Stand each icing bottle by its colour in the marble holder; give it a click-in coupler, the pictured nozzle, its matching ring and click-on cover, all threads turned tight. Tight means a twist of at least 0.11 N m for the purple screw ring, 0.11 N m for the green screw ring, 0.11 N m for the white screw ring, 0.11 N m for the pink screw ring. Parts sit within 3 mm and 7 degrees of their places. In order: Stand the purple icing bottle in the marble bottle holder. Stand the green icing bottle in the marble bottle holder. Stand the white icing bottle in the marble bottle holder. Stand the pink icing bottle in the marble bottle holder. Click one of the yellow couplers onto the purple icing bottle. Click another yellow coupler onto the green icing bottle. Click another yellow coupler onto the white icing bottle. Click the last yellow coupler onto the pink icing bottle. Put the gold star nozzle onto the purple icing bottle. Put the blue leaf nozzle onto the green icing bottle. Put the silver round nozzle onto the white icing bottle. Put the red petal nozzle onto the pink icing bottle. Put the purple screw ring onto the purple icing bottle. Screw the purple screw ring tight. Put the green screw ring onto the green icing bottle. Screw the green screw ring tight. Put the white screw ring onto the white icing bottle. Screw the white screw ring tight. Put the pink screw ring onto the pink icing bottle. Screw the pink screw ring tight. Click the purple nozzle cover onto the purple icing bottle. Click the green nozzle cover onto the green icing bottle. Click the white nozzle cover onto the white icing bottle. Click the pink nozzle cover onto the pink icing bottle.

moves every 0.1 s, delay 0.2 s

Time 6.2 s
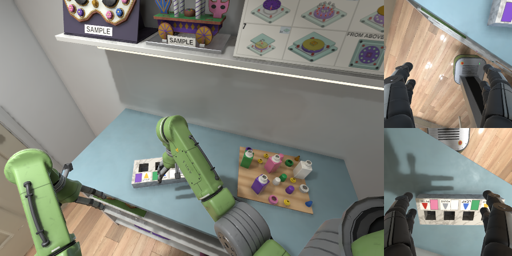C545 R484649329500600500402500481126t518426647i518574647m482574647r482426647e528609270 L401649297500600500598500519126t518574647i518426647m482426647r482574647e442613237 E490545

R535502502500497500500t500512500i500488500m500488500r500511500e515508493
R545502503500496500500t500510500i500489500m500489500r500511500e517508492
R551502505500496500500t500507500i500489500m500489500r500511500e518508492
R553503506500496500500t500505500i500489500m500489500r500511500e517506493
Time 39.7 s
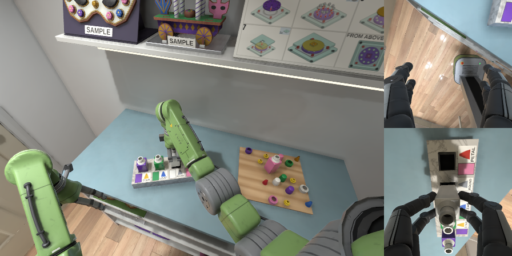C545 R478657359500600500515500401038t518472646i518526646m482526646r482473646e517610294 L401650297500600500598500519126t518574647i518426647m482426647r482574647e442614237 E490545

R502499499
R503499499
hold
hold
hold
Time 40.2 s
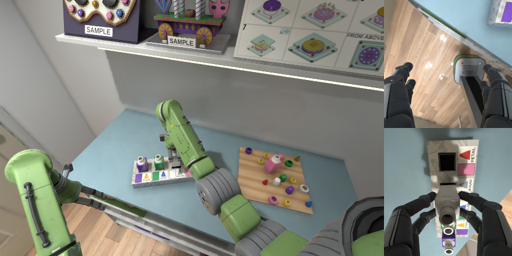C545 R479657359500600500515500401038t518472646i518526646m482526646r482473646e517610294 L401650297500600500598500519126t518574647i518426647m482426647r482574647e442614237 E490545

R502501499
R503505500
R502512500
R501517499500500501500
R501517498
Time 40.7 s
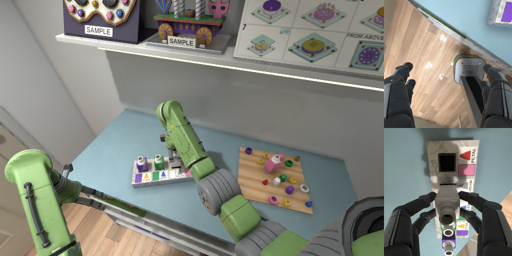C545 R479658359500600500515500401038t518472646i518526646m482526646r482473646e518611294 L401650297500600500598500519126t518574647i518426647m482426647r482574647e442614237 E490545

R501514499
R501511499
R501509499
hold
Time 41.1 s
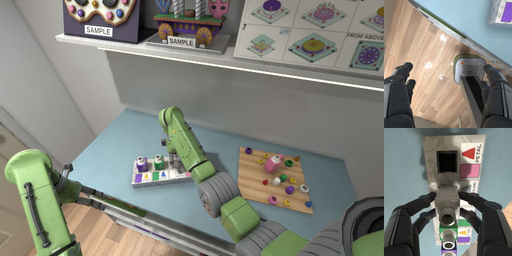C545 R479666359500600500515500401038t518472646i518526646m482526646r482473646e518614293 L401650297500600500598500519126t518574647i518426647m482426647r482574647e442614237 E490545

R501501499
hold
hold
Rt500507498i500491498m500490498r500511498
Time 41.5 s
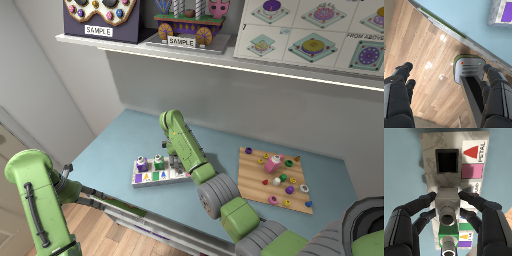C545 R479669360499600500515500401038t518472646i518526646m482526646r482473646e518616293 L401650297500600500598500519126t518574647i518426647m482426647r482574647e442614237 E490545

Rt500502499i500497499m500497499r500504499
Rt500499500i500501500m500501500r500499500
Rt500499500i500501500m500501500r500499500
Rt500498500i500501500m500501500r500498500
Rt500498500i500502500m500502500r500498500
Rt500494500i500506500m500506500r500494500
Rt500494500i500508500m500508500r500493500
Rm500506500
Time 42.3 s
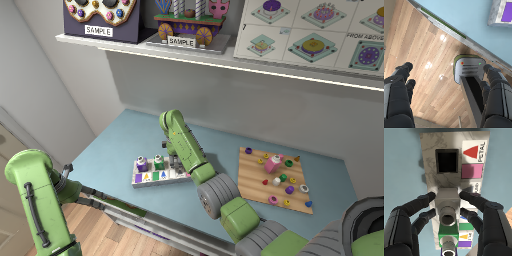C545 R479669360499600500515500401043t518470646i518529646m482529646r482470646e518616293 L401650297500600500598500519126t518574647i518426647m482426647r482574647e442614237 E490545

hold
R501497499i500502501
R501489499t500499501
R502478499
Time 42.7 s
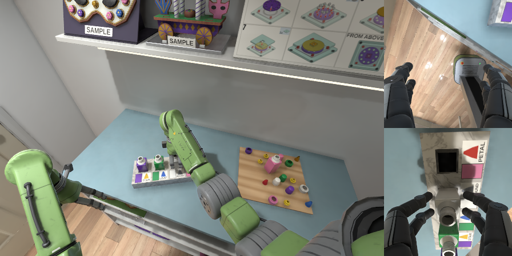C545 R479669360499600500515500401056t518464646i518536646m482536646r482464646e518616293 L401650297500600500598500519126t518574647i518426647m482426647r482574647e442614237 E490545

R507469499500501500500
R515466499500504500500
R530475498500509500500
R545486498499513500500
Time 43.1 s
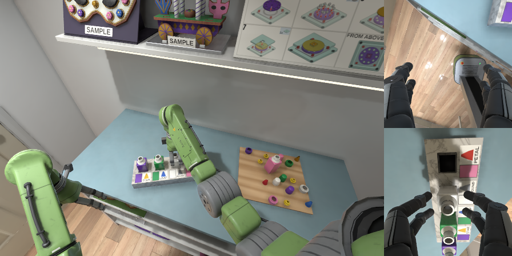C545 R480660360499600500515501401058t518463647i518537647m482536646r482463646e519613293 L401650297500600500598500519126t518574647i518426647m482426647r482574647e442614237 E490545

R554494498499515499500
R557497499499517499500
R558499499499518500500
R557499498500519500500e524500492 Le500501501
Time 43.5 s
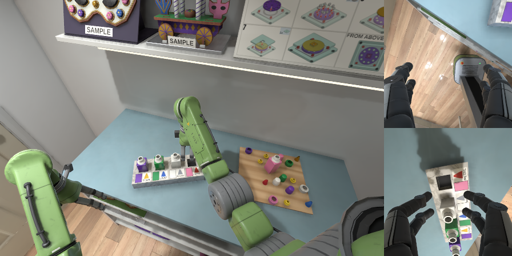C545 R497653359499600501498501400058t518463647i518537647m482536646r482463646e527612291 L401650297500600500598500519126t518574647i518426647m482426647r482574647e442614237 E490545

R558498498500519499500
R557497498500519499500
R557498498499520499500
R556498499500520499500
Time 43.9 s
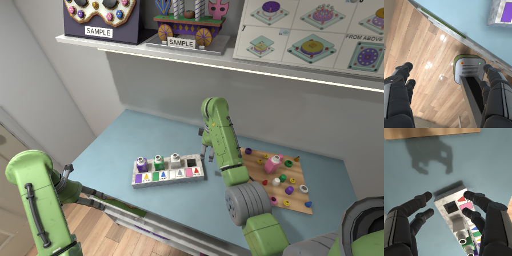C545 R521653360499600501470500404058t518463647i518537647m482536646r482463646e537613287 L401651297500600500598500519126t518574647i518426647m482426647r482574647e442615237 E490545

R556498498500519500500
R557497498500519500500
R557497498500519499500
R556498498500519499500
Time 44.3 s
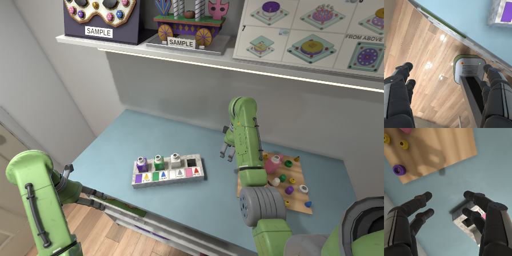C545 R545652360499600501444500417058t518463647i518537647m482536646r482463646e546614286 L401651297500600500598500519126t518574647i518426647m482426647r482574647e442615237 E490545

R555498498500518499500
R555498498500518499500
R555497498500517499500
R552498498500516500500
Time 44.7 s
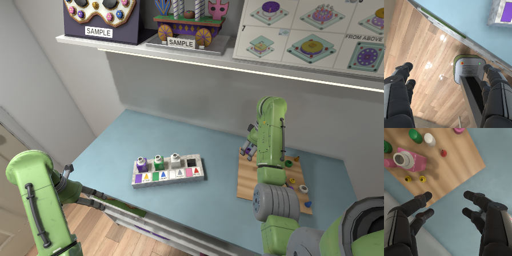C545 R569652360499600501423500436058t518463647i518537647m482536646r482463646e555613287 L401651297500600500598500519126t518574647i518426647m482426647r482574647e442615237 E490545

R545503499500514500500
R536508499500511499500
R522511498500506499500
R511512498500503499500
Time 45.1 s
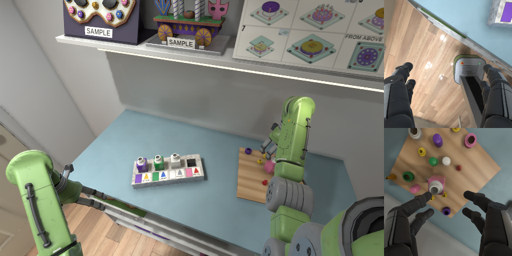C545 R591652360499600500410499456058t518463647i518537647m482536646r482463646e565612291 L401651297500600500598500519126t518574647i518426647m482426647r482574647e442615237 E490545

R504507499
R501501499
hold
hold
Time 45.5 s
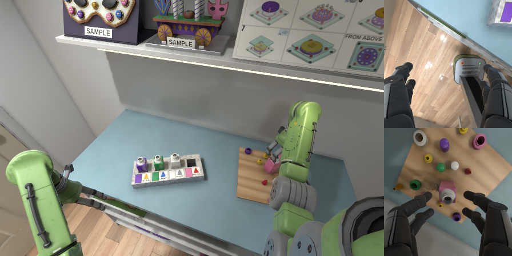C545 R598657360499600500407499462058t518463647i518537647m482536646r482463646e568614292 L401651297500600500598500519126t518574647i518426647m482426647r482574647e441615237 E490545

R499499499
hold
R498499499
R497499499
hold
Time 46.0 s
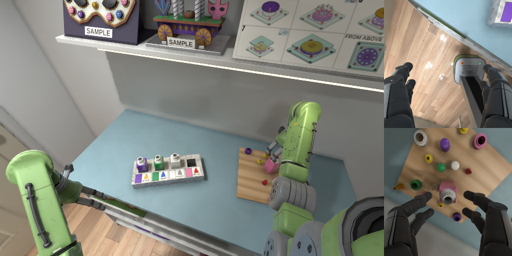C545 R598657360500600500407500462058t518463647i518537647m482536646r482463646e568615292 L401651297500600500598500519126t518574647i518426647m482426647r482574647e442615237 E490545

hold
hold
R501508498501502500500
R501518498501503500500
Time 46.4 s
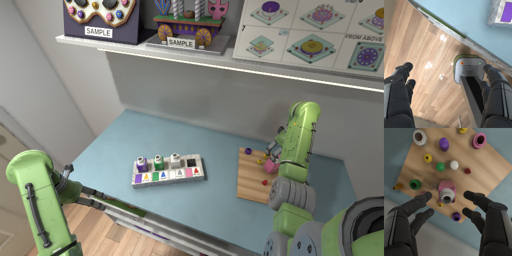C545 R597657360500600500407500462058t518463647i518537647m482536646r482463646e567615292 L401651297500600500598500519126t518574647i518426647m482426647r482574647e442615237 E490545

R500524498
R500525499
R500522499
R500515499
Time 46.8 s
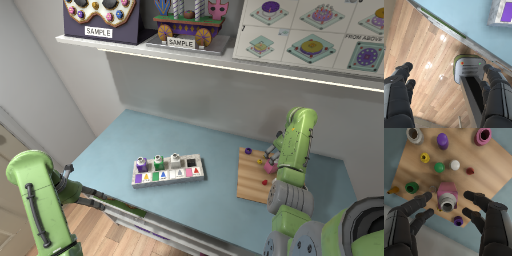C545 R598665359500600500406500465058t518463647i518537647m482536646r482463646e567619291 L401651297500600500598500519126t518574647i518426647m482426647r482574647e442615237 E490545

R500508498
hold
hold
hold
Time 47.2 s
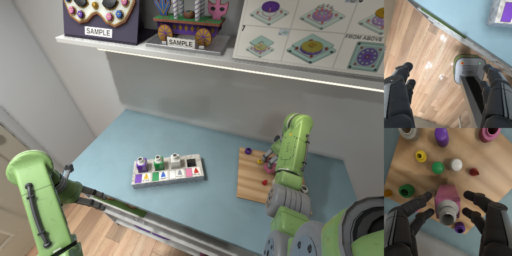C545 R598671359500600500406500465058t518463647i518537647m482536646r482463646e567622290 L401651297500600500598500519126t518574647i518426647m482426647r482574647e442615237 E490545

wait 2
Rt500506500i500494500m500495501r500505501
Rt500512500i500489500m500489501r500511501
Ri500488499m500489500r500512500
Rt500505499i500494499m500494499r500506499
Rt500507497i500489497m500490497r500510497
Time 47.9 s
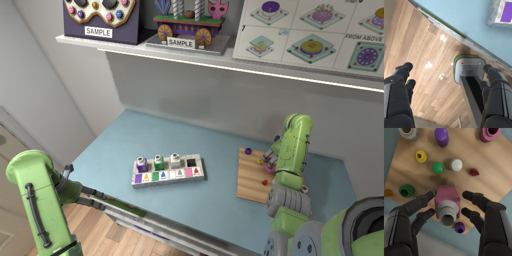C545 R598671359500600501406500465049t518468647i518533647m482532647r482467647e567622290 L401651297500600500598500519126t518574647i518426647m482426647r482574647e442615237 E490545

Rt500511496i500483495m500484495r500516495
R499493499m500484495
R497483498
R488477496500496500500i500485496
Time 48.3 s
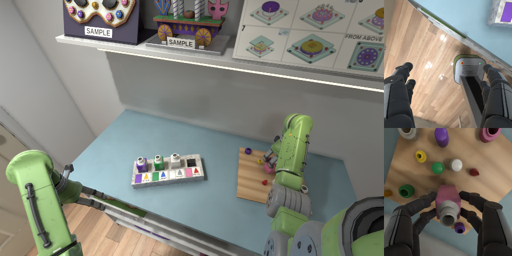C545 R598671359500600500406500465038t518473646i518527646m482527646r482473646e567622290 L401651297500600500598500519126t518574647i518426647m482426647r482574647e442615237 E490545

R475477491499491500500
R463482489499487500500
R454489489500483500500
R450494491500481500500
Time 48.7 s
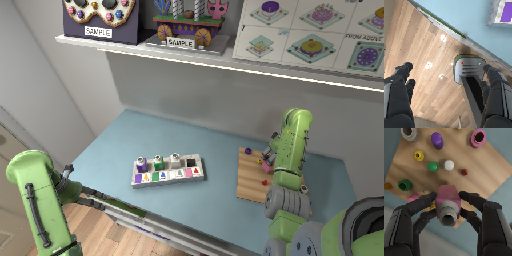C545 R593663357500600500409500459038t518473646i518527646m482527646r482473646e564620288 L401650297500600500598500519126t518574647i518426647m482426647r482574647e441615237 E490545

R449495494499481500500
R451495497499481500500
R452496500500481501500
R453496502500481501500
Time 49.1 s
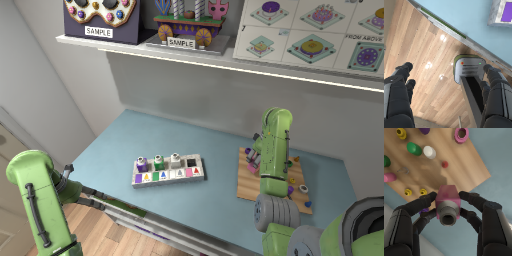C545 R570660354501600500425501434038t518473646i518527646m482527646r482473646e556620282 L401651297500600500598500519126t518574647i518426647m482426647r482574647e442615237 E490545

R453495504500481501500
R454495505500481500500
R455495506500481500500
R455495507500481501500
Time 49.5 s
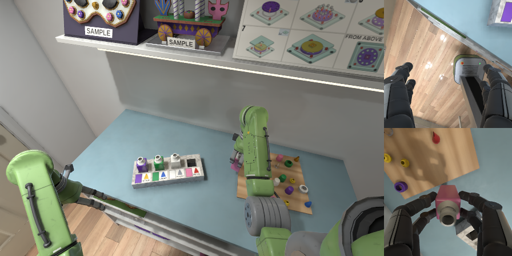C545 R550658355500600500447500415038t518473646i518527646m482527646r482473646e548619281 L401651297500600500598500519126t518574647i518426647m482426647r482574647e442615237 E490545

R455495507500481501500
R454495508500481501500e483487510 Le500501501
R453495508500481501500
R453494507501481500500
